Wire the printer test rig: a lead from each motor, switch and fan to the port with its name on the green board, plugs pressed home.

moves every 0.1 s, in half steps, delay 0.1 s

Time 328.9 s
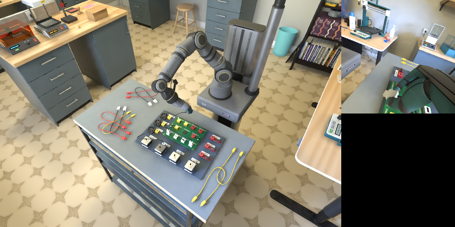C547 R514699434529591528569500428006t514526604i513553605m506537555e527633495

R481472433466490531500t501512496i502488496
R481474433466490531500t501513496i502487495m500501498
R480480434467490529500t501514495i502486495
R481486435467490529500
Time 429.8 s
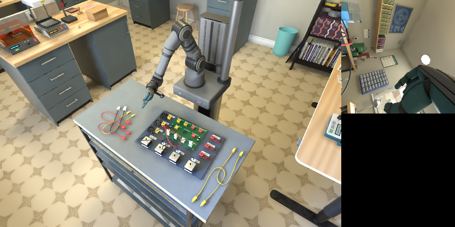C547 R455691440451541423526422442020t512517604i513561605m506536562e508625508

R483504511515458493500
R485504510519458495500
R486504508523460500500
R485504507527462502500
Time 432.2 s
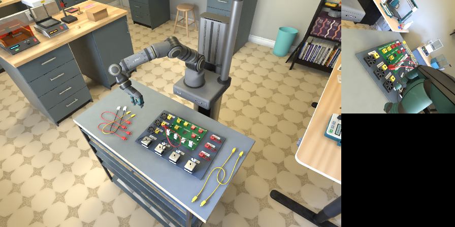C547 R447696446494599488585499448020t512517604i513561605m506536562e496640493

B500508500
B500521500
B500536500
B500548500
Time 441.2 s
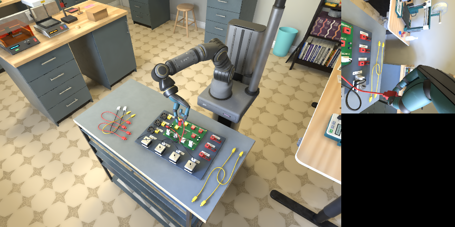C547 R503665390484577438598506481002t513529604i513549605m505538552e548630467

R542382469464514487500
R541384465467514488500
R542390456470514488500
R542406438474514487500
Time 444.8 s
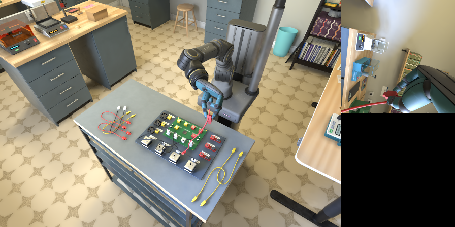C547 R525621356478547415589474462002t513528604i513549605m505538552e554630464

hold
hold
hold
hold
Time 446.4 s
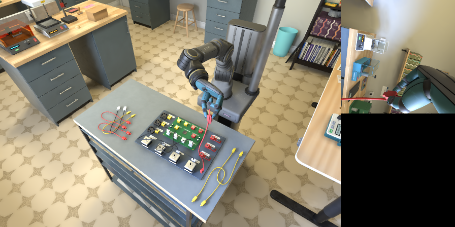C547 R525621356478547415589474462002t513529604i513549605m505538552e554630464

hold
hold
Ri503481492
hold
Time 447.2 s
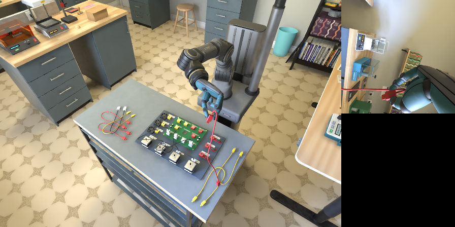C547 R525621356478547415589474462000t509531603i522548605m505538552e554630464

Rt511517493i496480490
Rt512517493i498480491
hold
Rt509520492i502482492
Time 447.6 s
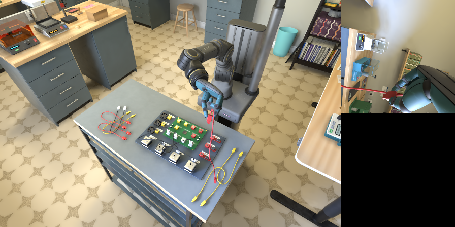C547 R525621356478547415589474462002t512529604i514549605m505538552e554630464

Rt502520492
hold
Rt496518493
hold
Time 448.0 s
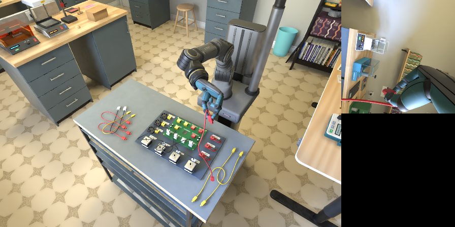C547 R525621356478547415589474462001t521530604i514549605m505538552e554630464

hold
hold
Rt496518493i503480491
hold
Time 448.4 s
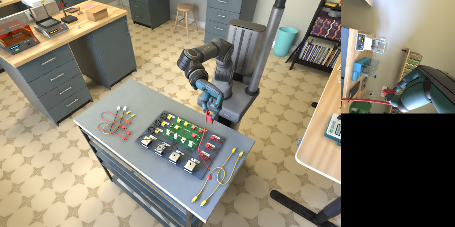C547 R525621356478547415589474462002t519530604i514550605m505538552e554630464

hold
hold
hold
hold
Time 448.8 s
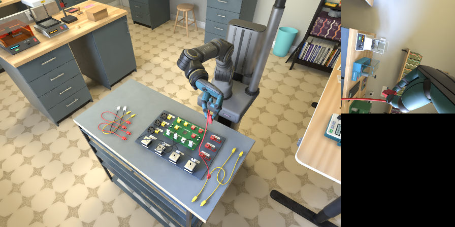C547 R525621356478547415589474462002t516529604i514550606m505538552e554630464

hold
hold
hold
hold
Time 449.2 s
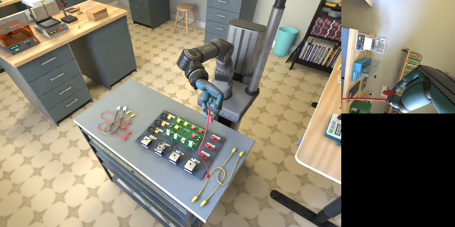C547 R525621356478547415589474462002t515529604i514550606m505538552e554630464

hold
hold
hold
Rt499519492
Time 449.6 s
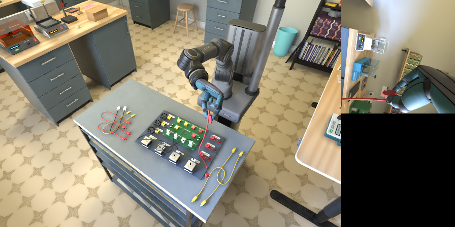C547 R525621356478547415589474462002t515529604i514550606m505538552e554630464

hold
hold
hold
hold
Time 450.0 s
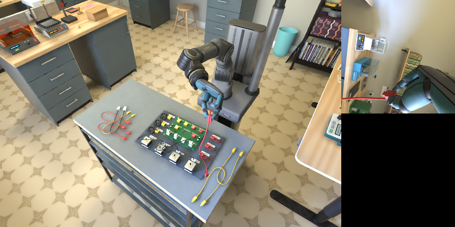C547 R525621356478547415589474462002t513529604i514550606m505538552e554630464

hold
hold
hold
Rt504518493
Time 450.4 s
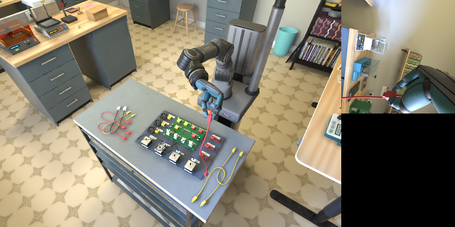C547 R525621356478547415589474462002t511529604i515550606m505538552e554630464

hold
hold
Re509502493
Re516504485
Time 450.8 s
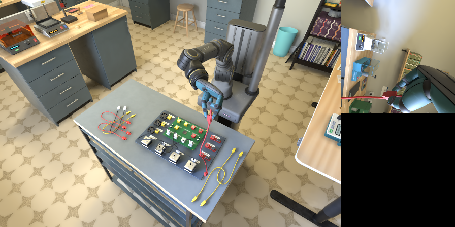C547 R525621356478547415589474462002t512529604i515550606m505538552e554630464

R498500501e521506481
Rt504519493e518508481
Re518508481
Re518508481
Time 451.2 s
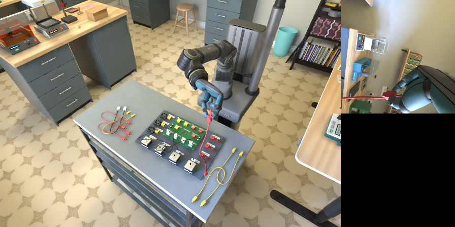C547 R524621356478547415589474462002t512529604i515550606m505538552e557631461

R503500507
R511500517
R523502532
R535504544t504519492
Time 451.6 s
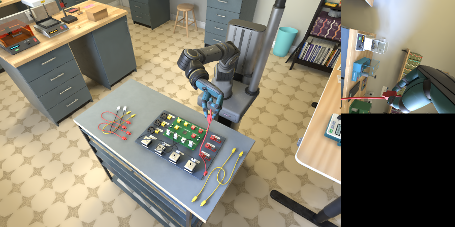C547 R525621357478547415589474462002t513529604i515550605m505538552e560631460

R542508553
R545510556
R545510559
R545510556
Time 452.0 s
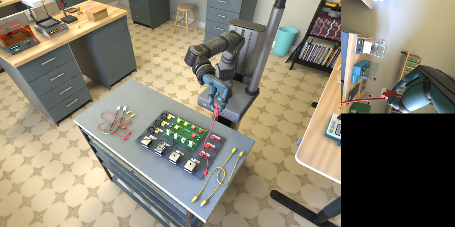C547 R532622365477546414589473462002t513529604i515550605m505538552e567623472

R545510556
R545508556
R543508557
R543508557
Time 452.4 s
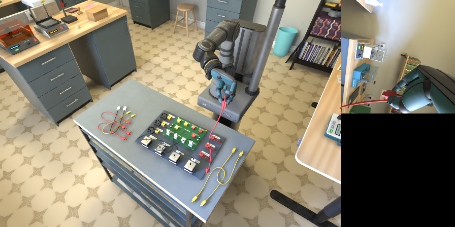C547 R542624376477546414589473462002t514529604i515550605m505538552e562619496

R544508555
R545508553
R545508553
R545508556
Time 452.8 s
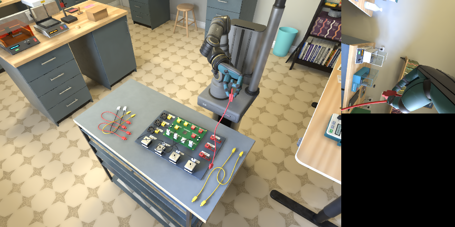C547 R549626385477546414589474462002t514529604i515550605m505538552e558620508

R545508556
R545508556
R544510555
R544510555502500499500e507526556
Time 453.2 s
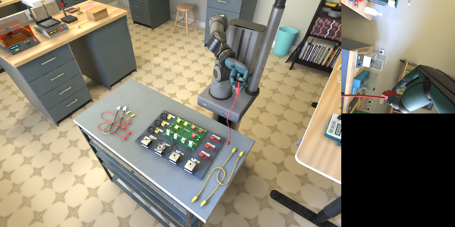C547 R558627396477546414589474462002t514529604i515550605m505538552e558625522

R544510555
R545508553
R542508553
R543508550
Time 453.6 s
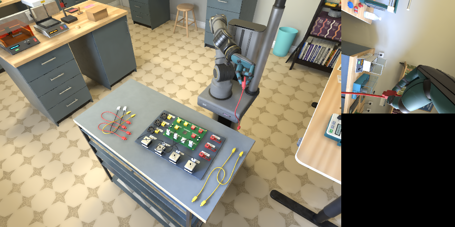C547 R566629406477547415588473462002t514529604i515550605m505538552e561630532

R535508544e511526540
R525506531e502520529
R514502517e497512515
R505502506
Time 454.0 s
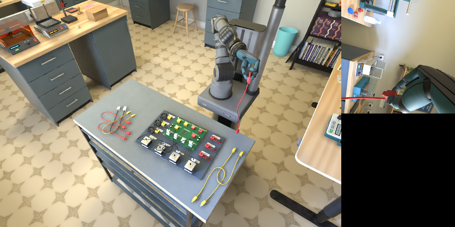C547 R572630413477547415588473462002t514529604i515550605m505538552e563633538

hold
hold
hold
hold
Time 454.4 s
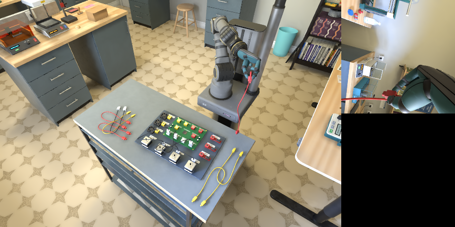C547 R573631414477547415589474462002t514529604i515550605m505538552e562634538

hold
R496498498
hold
hold
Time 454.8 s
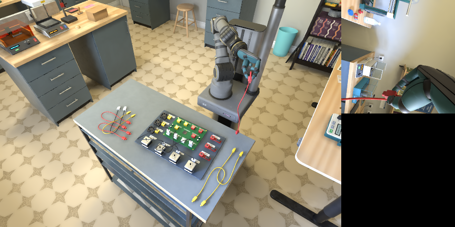C547 R573630414477547415589473462002t514529604i515550605m505538552e562634538

hold
hold
R500516500503500500500
R501536504506500501500
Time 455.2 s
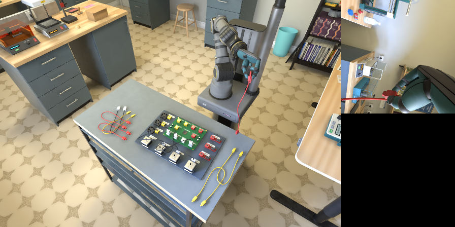C547 R573630414477547415589473462002t514529604i515550605m505538552e562634538

R501568504511502501500
R496594501517504502500e498506507
R484610490521504501500
R471612477521504501500
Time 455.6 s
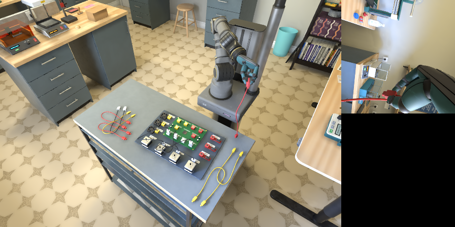C547 R573641415476551418588476460002t514529604i515550605m505538552e563635540

R455608467521504501500
R445604460521504501500
R435596454520506499500t503519493e466464432
R430592451520506499500e466464422
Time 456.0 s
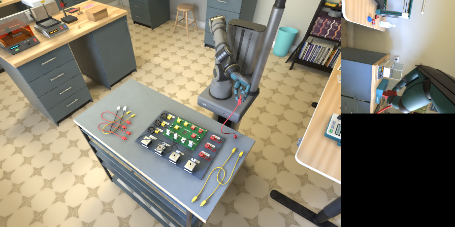C547 R567660410474561425588482455002t514529604i515550605m505538552e559631533

R423584446520506499500e470464411
R418578445521506501500e483464398
R415574442521508501500
R415572442520508499500
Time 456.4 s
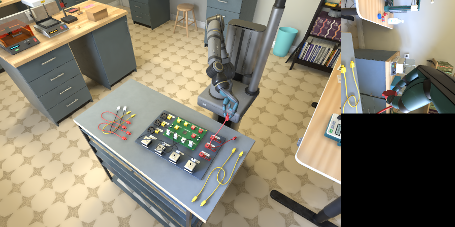C547 R552678400472572436586489450002t515529604i515550605m505538552e554623513

R425566448517506499500
R434556456516506500500
R439548459513506500500e613504340
R438556458511506501500
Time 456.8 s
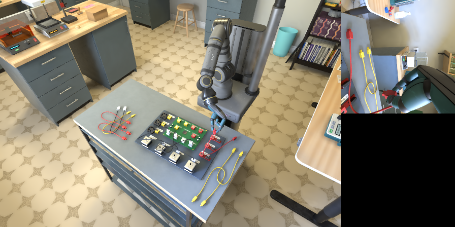C547 R539690392470579446584494446002t515528604i514550605m505538552e566619488

R437574456513506500500
R448586464512504498500
R463584476
R481566489503502500500
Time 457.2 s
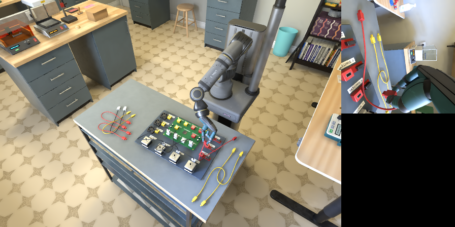C547 R530701385469582452582498443003t515528604i514549605m505538552e575627466

R492546496
R498524501
hold
hold
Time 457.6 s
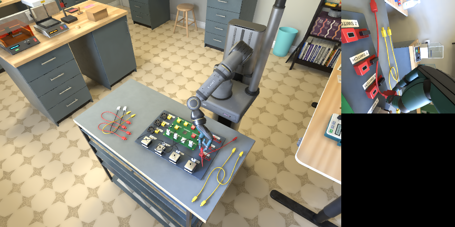C547 R528711384468583453582499442003t515528604i514549605m505538552e574631459

hold
hold
hold
hold
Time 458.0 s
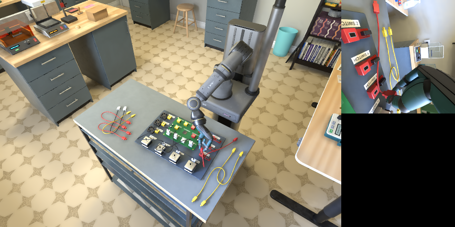C547 R528711384468583453582499442003t515528604i514549605m505538552e574631459

R501500502
hold
hold
hold
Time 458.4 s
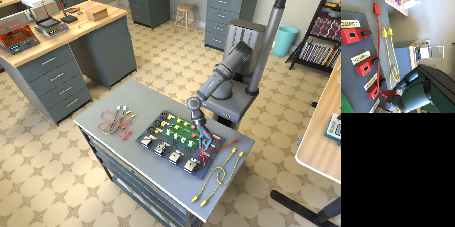C547 R528711384468583453582499442003t515528604i514549605m505538552e574631459

Rt501519493
hold
hold
hold
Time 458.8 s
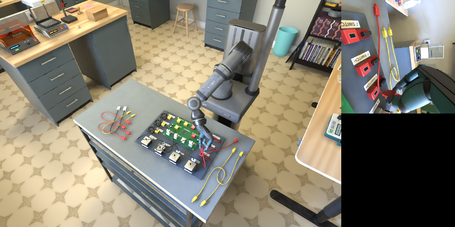C547 R528711384468583453582499442003t515528604i514549605m505538552e574631459

R496502501499500498500t500518493i502481492
R496506501495498497500t500516494i502483493
R494512502492498496500t500515494
R495518504492496496500t502514495i500484493
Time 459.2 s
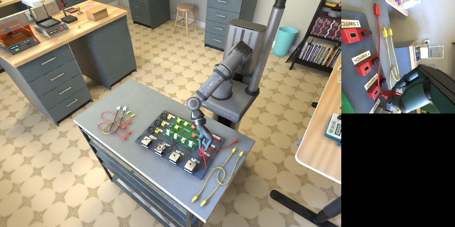C547 R528711384469582452582498443002t514529604i517550606m505538552e573631458

R495518504
R498514501497498500500i500485494
R498510501t504513496
R498508501
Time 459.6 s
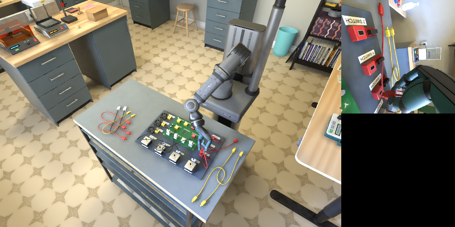C547 R527714384471581449583494444003t513528604i516549605m505538552e572633456

R498506501i500486495
R500504500
R500502500
hold
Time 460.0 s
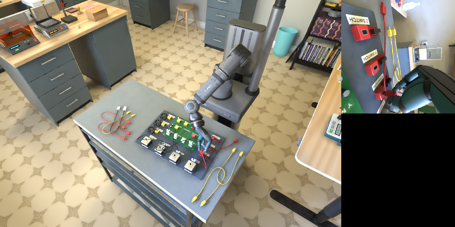C547 R527715384471581449583494444003t515528604i514549605m505538552e572633456

hold
R499502498499502498500t502520493i503482492
R500502497498504497500t502521492i503480491
R500504497t503522491i504479490
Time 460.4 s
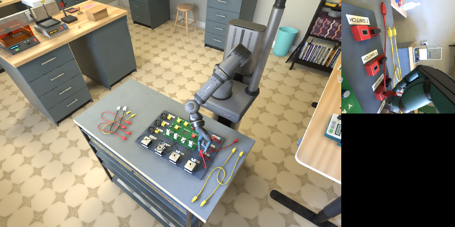C547 R527716384471581449583494444003t515528604i513549605m505538552e572633456

R502504499498504497500t502522491i504479491
hold
R500502500
hold
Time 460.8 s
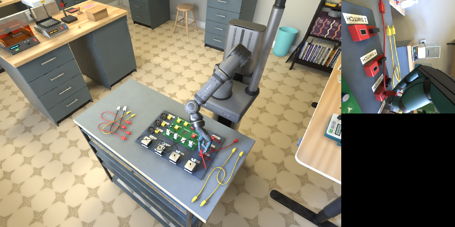C547 R528716384471580448581492442003t514528604i513549605m505538552e572633456

hold
R499504498499502496500
R498506501498504494500
R498506501498506494500
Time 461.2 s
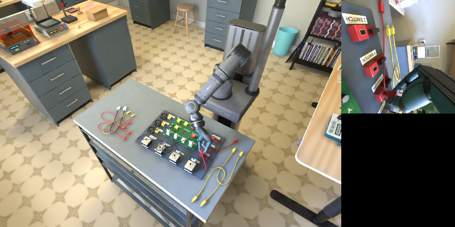C547 R528716384471581448581491442002t513528604i513549606m505538552e572633456

R498508501496508495500e503506495
R497508500496508495500
R497510500496508495500
hold
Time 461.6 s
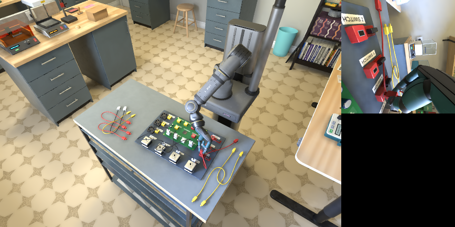C547 R528716384471580447578487438002t512529604i513549606m505538552e572633456

hold
hold
Rt506522491i505477489
R500508497502500503500t506523490i505476488
R502506496505500506500
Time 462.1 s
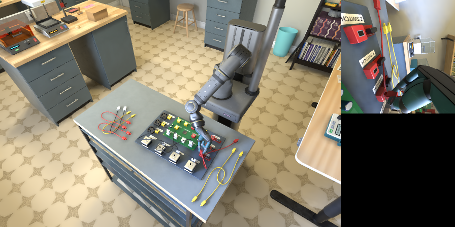C547 R527716385471580447576486437002t512529604i513549606m505538552e572633456

R505506496506500511500
R505506496506502511500
R503506498505514506500
R502508496502524503500
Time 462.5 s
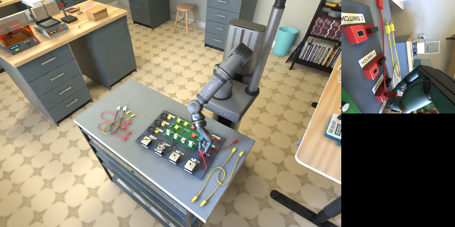C547 R528716384466580450577492436003t512528604i513548605m505538552e573633457

R500506497503510500500
R497506500501486502500
R496506501502466499500t507525490i504478490
R496508501500462500500
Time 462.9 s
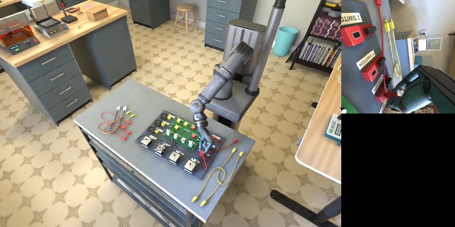C547 R528716384464580451575494435003t511528604i513548605m505538552e575632458

R497506500502486499500
R499506498500510500500
R500506497502520499500i504476488
hold
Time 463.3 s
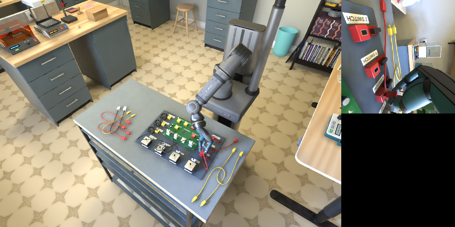C547 R528716384468580449579493439002t512529604i514549606m505538552e572633456

hold
R497506500
hold
Rt508526488i505474487
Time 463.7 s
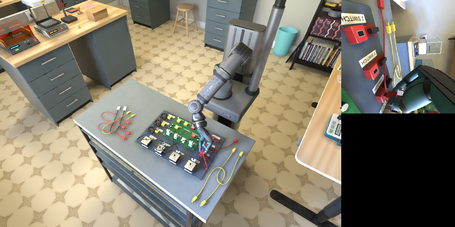C547 R528717384466580450577493437002t511529604i514549606m505538552e573632457

Rt508528487i505473486
Ri506473485
Rt508528486
hold
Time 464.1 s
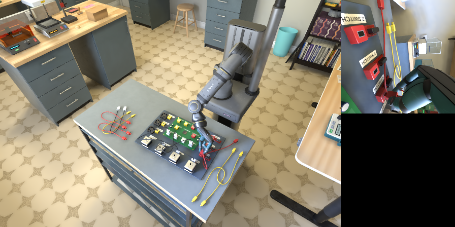C547 R528717384466580450577493437002t512529604i513549605m505538552e573632457

R497508500498502497500
R496508501495502494500
R496510501494502492500
R496510501495502494500
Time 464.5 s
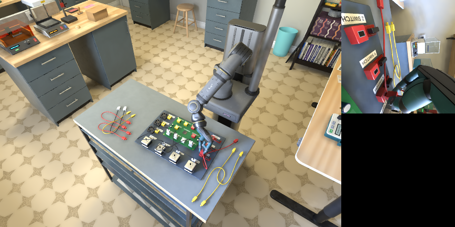C547 R528717384467580449577491436002t512529604i513549605m505538552e573632457

R497512500
R497514500
hold
R497514500
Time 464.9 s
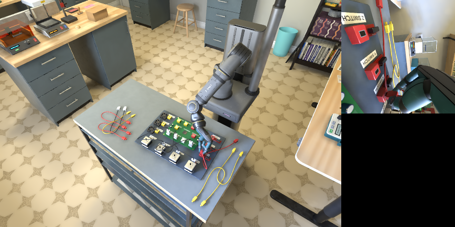C547 R528717384468579448576488436002t512529604i513549605m505538552e572633457

R499516498502500499500
hold
R499516498
hold
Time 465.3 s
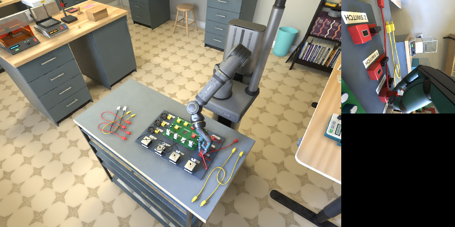C547 R528718384469579448576488436002t512529604i513549605m505538552e572633456

Rt509527487
hold
hold
R499500498500500500500
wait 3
